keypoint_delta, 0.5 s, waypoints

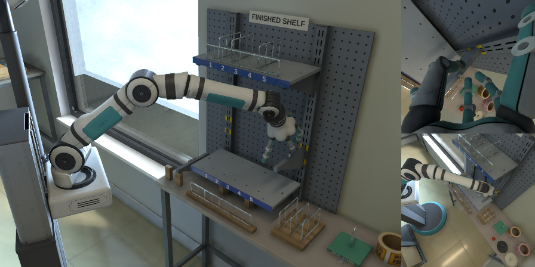R 329 657 1200, 43 79 45, 72 0 -69, 28, tips 0 -22 146, 112 -37 129, 13 18 146, -13 18 147, -113 -36 129. Base. Camera 988, 0 46 89, 100 0 0

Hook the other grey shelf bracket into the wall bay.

R398491558500496506507496499t500499500i500500500m500500500r500500500l500500500
